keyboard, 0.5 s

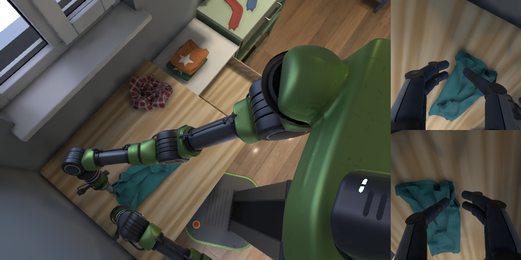R -349 1056 77, -7 100 -2, -69 -3 72, 22, tips 0 -20 145, 12 19 146, -12 19 146. L -235 1052 -52, 0 100 0, -93 0 37, 26, tips 0 22 146, 12 -21 147, -12 -21 147. Base. Camera 1918, 3 96 28, 100 -3 0

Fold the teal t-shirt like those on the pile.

R> f24 L> d1 f24 x1
